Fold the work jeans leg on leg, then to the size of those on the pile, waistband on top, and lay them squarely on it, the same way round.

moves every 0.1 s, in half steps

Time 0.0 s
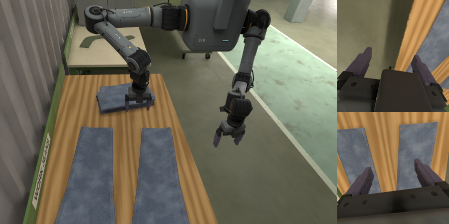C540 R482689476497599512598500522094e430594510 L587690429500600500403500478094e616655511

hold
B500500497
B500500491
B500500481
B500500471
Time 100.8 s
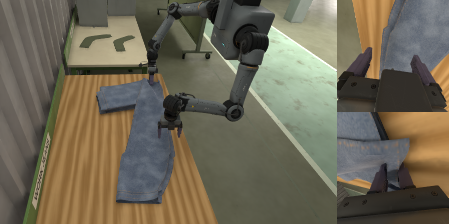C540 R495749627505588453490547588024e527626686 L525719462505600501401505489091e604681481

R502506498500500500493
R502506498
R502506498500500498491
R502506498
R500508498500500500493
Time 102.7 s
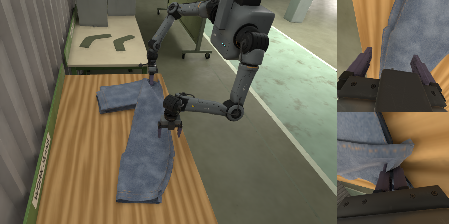C540 R495748625505588453490547588012e527626686 L525719462505600501401505489091e604681481

R501464496
R499460496
R499458492502500500500
R502456486504500501500
R503454482504500501500
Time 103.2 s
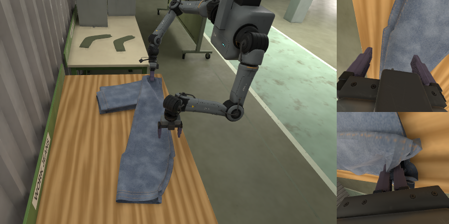C540 R496737623505589455490546588012e529620690 L525719462505600501401505489091e604681481

R502454476504500499500e495474503
R504454470504500499500
R503456466506502501500
R505458466506504501500
R505462466508508499500
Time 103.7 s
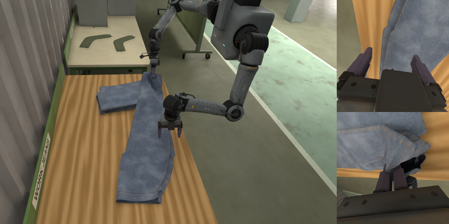C540 R497725615503591459492541591012e529614691 L525719462505600501401505489091e604681481

R503464466510514499500
R503466464510516499500
R503468464510514499500
R503472464510512499500
R503474464508512499500
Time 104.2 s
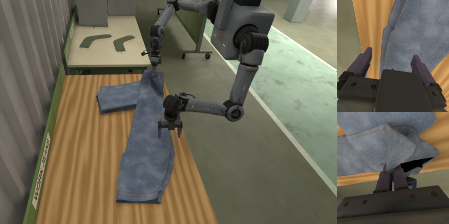C540 R498717606499595467504533594012e524612687 L525719462505600501401505489091e604681481

R505476466508512499500
R504480470508510499500
R502484474506510501500e478490474
R502488476506508501500
R504492486
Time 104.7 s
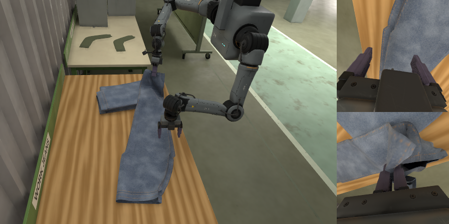C540 R499711597496597474514526596012e518610680 L525719462505600501401505489091e604681481

hold
hold
hold
hold
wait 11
B500500504
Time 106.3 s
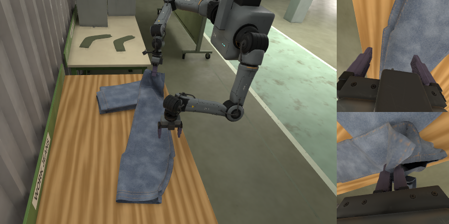C540 R499711597496597474513526596012e517610679 L525719462505600501401505489091e604681481

B499499514
B497498528
B496498542
B495498554
B495497563
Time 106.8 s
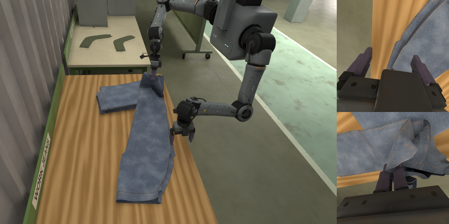C540 R498711585500597474502526597012e506610669 L541719454505600502403505477091e616681482

B494496569
B494496571
B494496569
B495496564
B495497556
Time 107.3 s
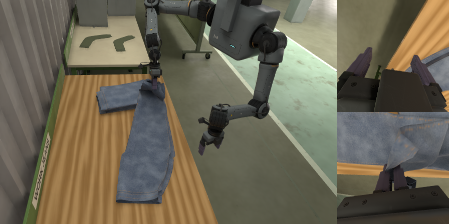C540 R501711556507597475474526593012e486610641 L579719443504600503413505451091e641681491

B496498546
R500500500 B497498533
B499499518
hold
R498500500
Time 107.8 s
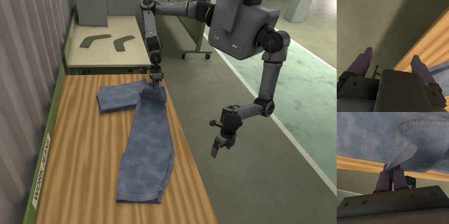C540 R503711548509597476466526591012e481610629 L591719441504600503418505443091e651681496

hold
hold
hold
hold
hold
hold
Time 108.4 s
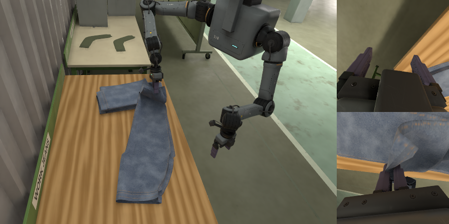C540 R503711548509597476467526591012e481610629 L591719441504600503418505444091e651681495

hold
hold
hold
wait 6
R502506488504502501500
R504512474510506503500
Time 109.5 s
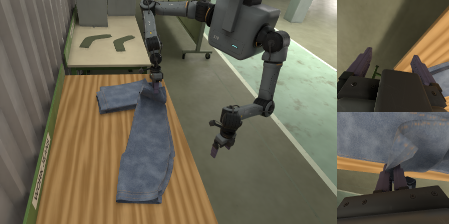C540 R503712548509597476467525591012e481610627 L591719442504600503418505444091e651681495

R503516464514508504500
R504520462514508504500
R504524460516508504500
R504528458518510505500
R504534456519510507500
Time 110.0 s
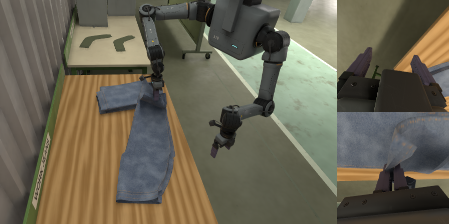C540 R504717538504599489473512596012e481614605 L591719442504600503418505444091e651681495

R504538456519510507500
R504540456521510505500
R504544458522508503500
R502548460519508505500
R501550466519508505500
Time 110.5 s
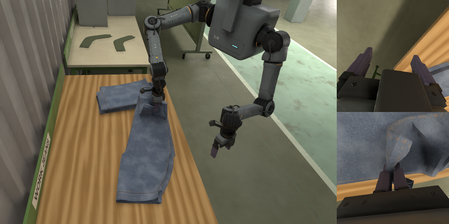C540 R505730525499600510483490598012e491622578 L591719441504600503418505444091e651681495

R502548470516506504500
R504546474512506504500
R503546480510504501500
R501542482508502501500
R500536486506502503500
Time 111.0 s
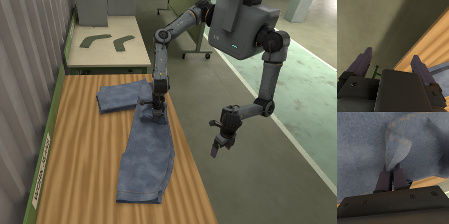C540 R506743518498598522488478597012e507632562 L591719441504600503418505444091e651681495

R501530490504502501500
R501520496
hold
R498500500500500502500
hold
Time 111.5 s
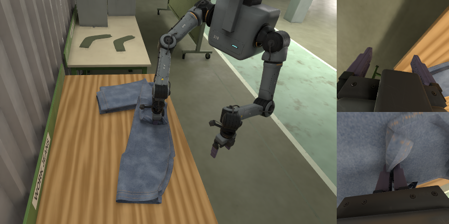C540 R506747517497597524489476597012e513635558 L591719441504600503418505444091e651681495

hold
hold
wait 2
R501506494498500500510
R502512488492500499526
R503510482484500498500
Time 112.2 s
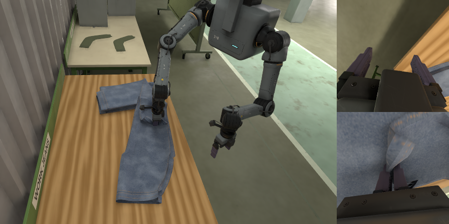C540 R507749515498598520489480597014e513636559 L591719441504600503418505444091e651681495

R501504478480500497540
R502498470478500497500
R505496464476500496528
R506494460476500498500
R504494458478500499506e484492516
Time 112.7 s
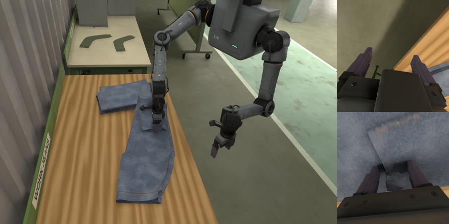C540 R508748506500600499489501599070e505635566 L591719442504600503418505444091e651681495

R504494456478500497500
R504492456478500497500
R504494462482500497500
R503498464488500498500
R505500466494500499500
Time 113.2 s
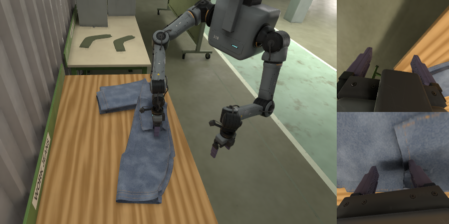C540 R509747495502599483489517598070e504635567 L591719442504600503418505444091e651681495

R505496468
R503482478
R502464488
R499450496
R498444502
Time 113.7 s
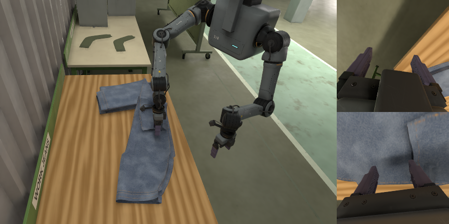C540 R509738491502599483489517598070e504631565 L591719441504600503418505444091e651681495

R499440510
R497438520
R496440530500500500500e463460531
R497446536e464462535
R496456538e468470538
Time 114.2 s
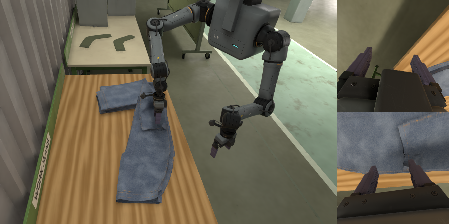C540 R508722498502598482489518598070e494621573 L591719441504600503418505444091e651681496

R497466536
R497482522
hold
R502500498
hold
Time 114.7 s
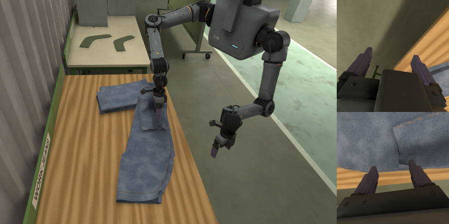C540 R508719501502598483489517598070e491618578 L591719441504600503418505444091e651681495

B500500499
B500500492
B501500479
B502500464
B503501451
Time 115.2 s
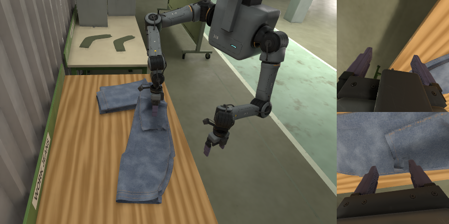C540 R502719510501598483497517598070e491618585 L580719443504600503413505450091e646681493

B504501440
B504501433
B504501430
B503500430
B503500433
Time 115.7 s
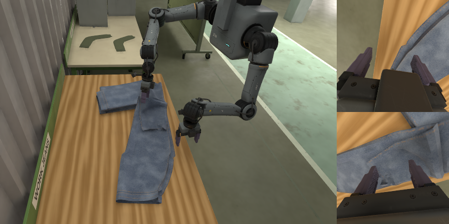C540 R487718539496598483522517596070e495618614 L545719454505600502404505474091e622681486

B503501439
B503501449
B502500462
B501500476
B501500490
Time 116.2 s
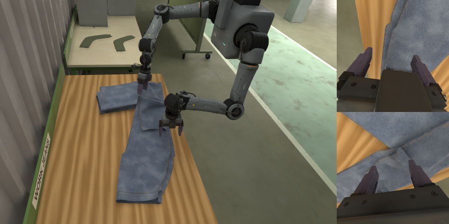C540 R482719558494598484536517591070e503618633 L526719466505600501401506489091e605681484

hold
hold
hold
hold
hold
hold
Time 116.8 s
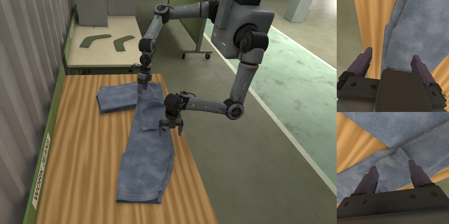C540 R482719557494598484536517592070e503618633 L526719465505600501401505489091e605681484

R504500517500496500500
R507498535500494500500
R507498550500492500500
R508498556498490500500
R509498562498488500500
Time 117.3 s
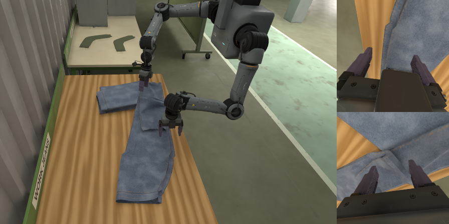C540 R483718565494598483531518593070e503617643 L526719465505600501401505489091e605681485

R512498570500486500500
R511498574500486500500
R513500577498484500500
R514500581498484500500e522482572
R514498585500484500500
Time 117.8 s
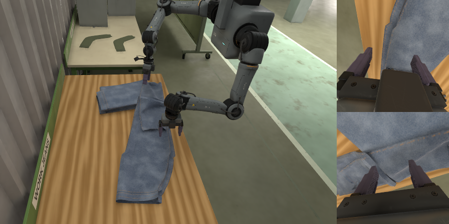C540 R487718588497598481517519597070e508613663 L526719465505600501401505489091e605681485

R512496585500484500500
R514498583498484500500
R514498581498484500500
R513498579500486500500
R511498574500486500500
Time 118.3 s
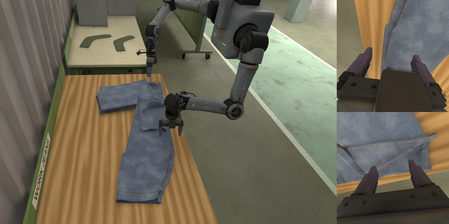C540 R490717611499598480502520598070e517610682 L526719465505600501401505489091e605681485

R512498570498486500500
R511498564498488500500
R507498560500490500500e531486535
R507500550500490498500
R506500539500492500500
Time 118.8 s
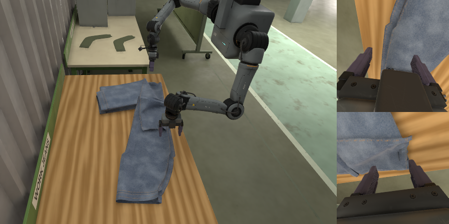C540 R493716628502598479491521597070e527607693 L526719465505600501401505489091e605681485

R505500523
hold
hold
hold
hold
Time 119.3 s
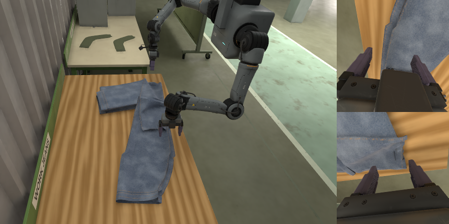C540 R494716630502598479489521597070e529607695 L526719465505600501401505489091e605681485

R502510500502500500500
R502520498504500501497
R503528496504500499500
R505532497504500499500
R505536495506500501500
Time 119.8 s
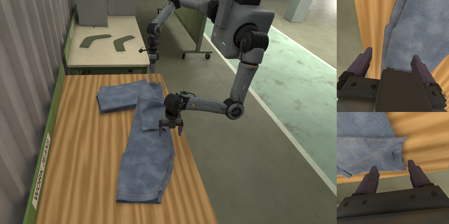C540 R494722630503598482489518598067e526609692 L526719465505600501401505489091e605681485

R507538497508500501497
R505540497508500501500
R505544497508500501500
R503546496508500501500
R503546496508500501496e480520471
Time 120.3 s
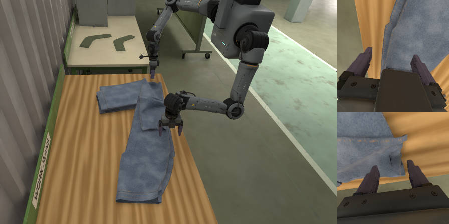C540 R495734629502599490489510599064e521615685 L526719465505600501401505489091e605681485

R502544498506500501500e482520471
R500542498506500503500e486522474
R502542498506500503500
R502540498504500501500
R500538500504500501500
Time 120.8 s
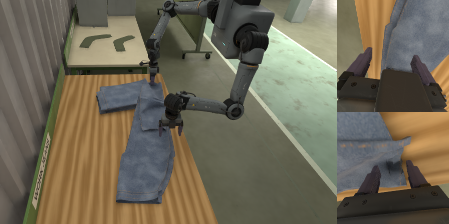C540 R496746628501600495489505599060e517621678 L526719465505600501401505489091e605681484

R498534500
R500528500
R500522500
R500512500
R500504500500500500493
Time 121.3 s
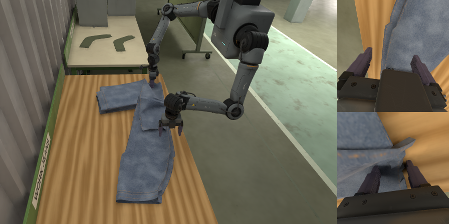C540 R496752628500600496489504599060e516625675 L526719465505600501401505489091e605681485

R500504498
R501504496502500500485
R501504494
R503502492500500500478
R503504494
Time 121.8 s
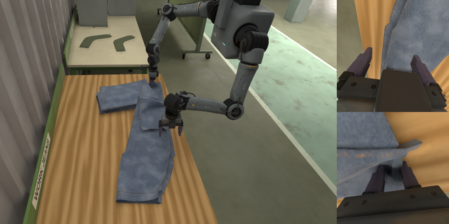C540 R496752626500600496488504599038e516626674 L526719465505600501401505489091e605681485

R502504500502502500490
R502504500
R502504498502500498493
R503504496
R502504498502500500492
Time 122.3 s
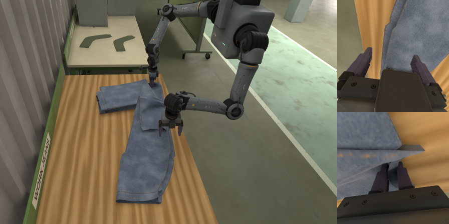C540 R496752625501600496489504599018e516626673 L526719465505600501401505489091e605681485

R505504497
R504504499502500500493
R505506497
R505506497500500498494
R503504496500500498494
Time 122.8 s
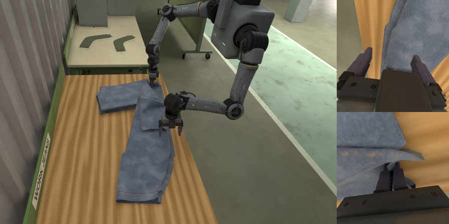C540 R496752624500600496489504599011e515626672 L526719465505600501401505489091e605681485

R503504496502500500495
R503504496502500500495
R505504497500500500495
hold
hold
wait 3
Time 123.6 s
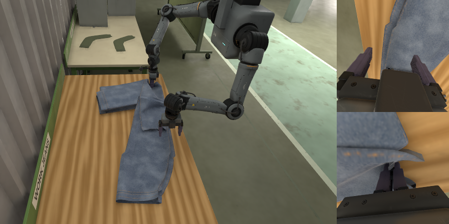C540 R496752623500600497489503599010e515626672 L526719465505600501401505489091e605681485

R502494498
R502480498498500498500
R502468498496500497500
R500462498496500499500
R501460494496500499500
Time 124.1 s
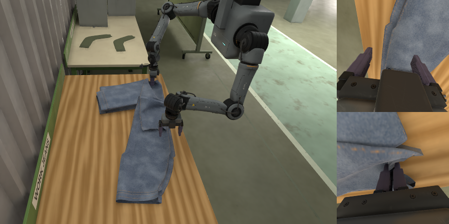C540 R497747623501600495489505599010e516623675 L526719465505600501401505489091e605681484

R499456492496500499500
R500454488496500499500e502468516
R501452482494500499500
R504452476492500499500
R504452470492500499500
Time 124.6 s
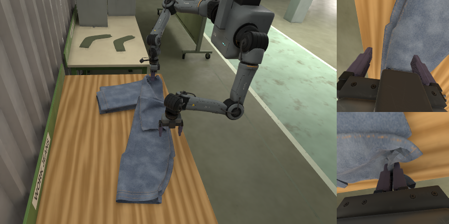C540 R497733619501599489489511599010e517616679 L526719465505600501401505489091e605681484

R505454468496504499500
R505458468498510500500
R505462466498514500500
R505464464498516500500
R503466464500516500500
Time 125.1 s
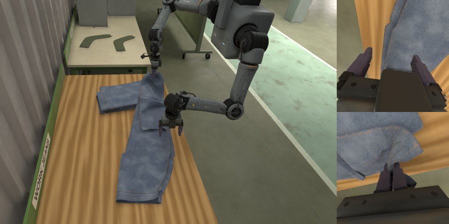C540 R498722610500599486499514599010e516612679 L526719465505600501401505489091e605681484

R503470464500516500500
R503474464500514500500
R505478468500512498500
R504482470500510498500e485490478
R504486476500508500500
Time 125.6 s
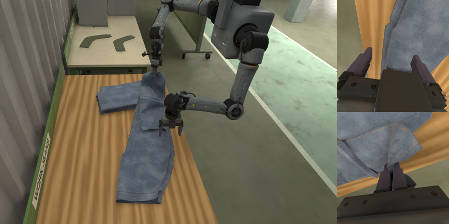C540 R499715600499599486512514598010e512611674 L526719465505600501401505489091e605681484

R502492486500506500500
R501498496
hold
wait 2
B500500501
B499500508
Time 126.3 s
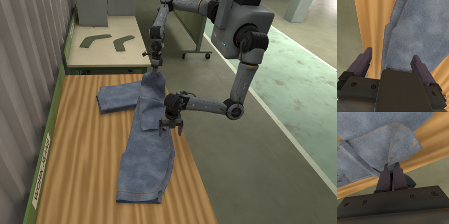C540 R500714599498599486514514598010e512610672 L526719465505600501401505489091e605681484

B498499522
B497498537
B495498550
B494497560
B494497567
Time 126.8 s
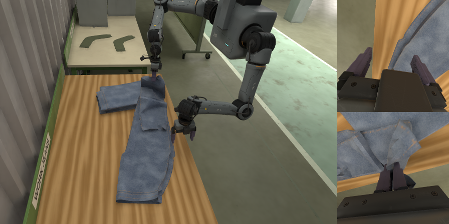C540 R499714583501599486499514599010e500610658 L546719455505600502404505474091e620681486

B494497570
B493497570
B494497565
B495497557
B496498547
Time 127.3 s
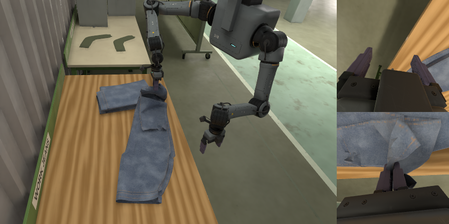C540 R503714557504599487474514596010e485610630 L581719446504600503413505451091e645681494

B497499534
B498499519
hold
hold
hold
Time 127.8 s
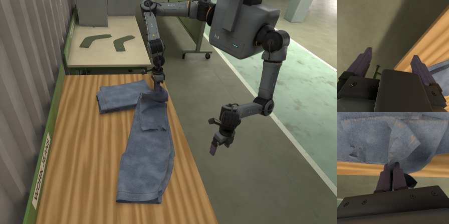C540 R505714551505599487468514594010e482610622 L590719445504600503417505445091e651681498

hold
hold
hold
hold
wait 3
R501504490502502500500
